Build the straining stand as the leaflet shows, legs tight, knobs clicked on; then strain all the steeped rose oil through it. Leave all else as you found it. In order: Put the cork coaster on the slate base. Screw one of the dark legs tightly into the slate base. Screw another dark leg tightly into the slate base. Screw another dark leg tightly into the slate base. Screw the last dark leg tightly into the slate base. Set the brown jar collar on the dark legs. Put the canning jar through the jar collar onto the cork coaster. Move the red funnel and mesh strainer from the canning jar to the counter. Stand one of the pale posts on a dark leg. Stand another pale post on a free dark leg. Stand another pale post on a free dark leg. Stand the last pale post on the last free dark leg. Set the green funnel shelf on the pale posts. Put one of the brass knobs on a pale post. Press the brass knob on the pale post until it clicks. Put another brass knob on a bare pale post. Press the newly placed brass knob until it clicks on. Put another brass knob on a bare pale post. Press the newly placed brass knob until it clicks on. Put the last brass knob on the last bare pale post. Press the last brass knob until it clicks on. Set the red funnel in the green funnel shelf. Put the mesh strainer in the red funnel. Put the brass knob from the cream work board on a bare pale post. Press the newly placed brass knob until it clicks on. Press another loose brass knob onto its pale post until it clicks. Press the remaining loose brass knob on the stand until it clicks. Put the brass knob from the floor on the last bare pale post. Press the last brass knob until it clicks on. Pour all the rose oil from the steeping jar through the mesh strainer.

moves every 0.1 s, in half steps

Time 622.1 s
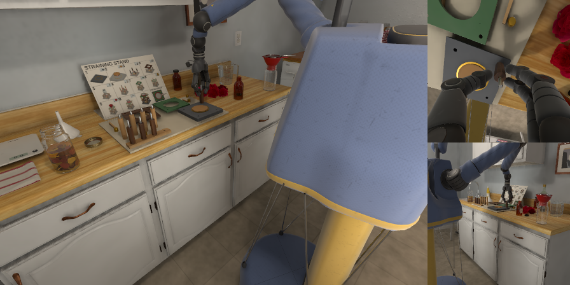C531 R475605556500600501543499590024t500476676i515523678m485523678e573472581

R502496497500406500500e496482485
R502498497500442500500
R501498496500478500500
hold
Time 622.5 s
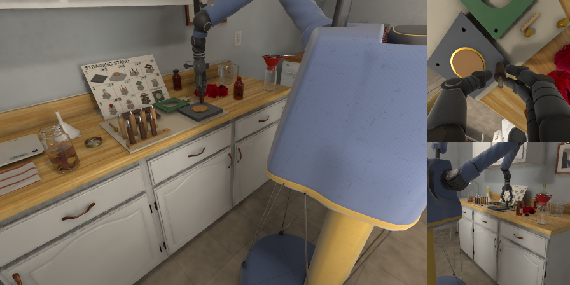C531 R475605556500600501509499600024t500476676i515523678m485523678e572469578

R501496498
hold
hold
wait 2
Rt500505500i500496500m500495500e501512508
